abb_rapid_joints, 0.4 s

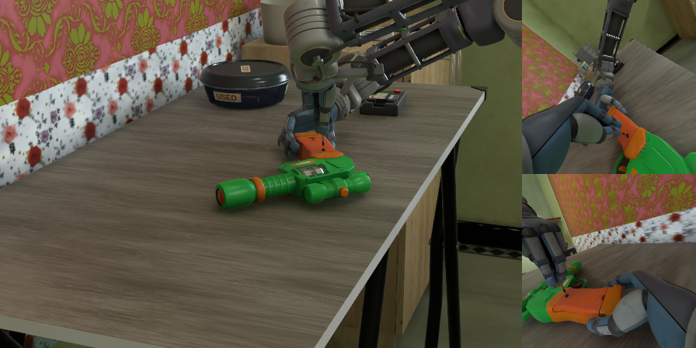R joints 32 80 31 45 42 67 -40, 860 -171 22, -26 85 -45, 96 29 0, 42, tips 12 10 105, 20 64 105, 4 65 105, -9 36 47. L joints -10 59 -1 56 54 62 -95, 830 -104 78, -2 -18 -98, -17 97 -17, 0, tips 12 -37 105, 20 -42 106, 5 -41 105, -8 -36 48. Torso joints 398. Camera 664 1171 446, 19 -93 -33, -98 -20 -2
T_ROB_R: MoveAbsJ [31.8,79.8,31.2,45.0,42.4,66.6,-39.6], vmax, fine, tool0;
T_ROB_R: g_MoveTo 42.1;
T_ROB_R: Set_thumb [12.0,10.1,104.6];
T_ROB_R: Set_index [19.6,64.3,105.4];
T_ROB_R: Set_middle [4.4,65.2,105.3];
T_ROB_R: Set_ring [-8.5,36.5,46.6];
T_ROB_L: MoveAbsJ [-9.7,58.6,-1.2,55.6,53.5,62.5,-94.9], vmax, fine, tool0;
T_ROB_L: g_MoveTo 0.0;
T_ROB_L: Set_thumb [11.8,-37.3,104.6];
T_ROB_L: Set_index [20.2,-42.4,105.6];
T_ROB_L: Set_middle [4.7,-41.4,105.0];
T_ROB_L: Set_ring [-8.2,-35.6,47.8];
Set_torso [398.0];

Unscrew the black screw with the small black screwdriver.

T_ROB_R: g_MoveTo 26.9;
T_ROB_R: Set_thumb [12.7,25.1,102.7];
T_ROB_R: Set_index [18.8,55.3,103.9];
T_ROB_R: Set_middle [5.1,57.2,103.3];
T_ROB_R: Set_ring [-8.5,35.9,47.1];
T_ROB_L: MoveAbsJ [-9.7,59.1,-1.0,55.9,53.6,61.9,-95.5], vmax, fine, tool0;
T_ROB_L: Set_thumb [13.0,-45.6,101.7];
T_ROB_L: Set_index [18.7,-38.3,103.6];
T_ROB_L: Set_middle [4.9,-38.0,103.3];
T_ROB_L: Set_ring [-8.2,-36.0,47.8];
